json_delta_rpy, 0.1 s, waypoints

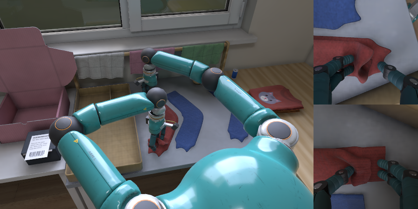R 688 -124 23, 0 -2 -100, 100 3 0, 44, tips 0 -31 146, 12 30 147, -12 30 147. L 419 4 23, 0 0 -100, -62 79 0, 44, tips 0 31 146, 12 -30 147, -12 -30 147. Base. Camera -66 301 721, 64 -39 -65, -52 -85 0

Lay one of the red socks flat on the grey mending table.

{"right": {"position": {"x": 1.0, "y": -0.1, "z": 9.3}, "rotation": {"roll": 0.7, "pitch": 0.4, "yaw": -0.2}, "grip": 0.38, "thumb": {"thumb_x": 0.0, "thumb_y": -1.5, "thumb_z": 0.0}, "index": {"index_x": 0.0, "index_y": 1.5, "index_z": 0.0}, "middle": {"middle_x": 0.0, "middle_y": 0.7, "middle_z": -0.1}}, "left": {"position": {"x": -1.2, "y": 1.1, "z": 9.6}, "grip": 0.38, "thumb": {"thumb_x": 0.0, "thumb_y": 1.9, "thumb_z": 0.0}, "index": {"index_x": 0.0, "index_y": -2.2, "index_z": 0.0}, "middle": {"middle_x": 0.0, "middle_y": -1.9, "middle_z": 0.0}}, "base": {"forward": 0.2, "left": -0.4, "turn_left": 0.0}}
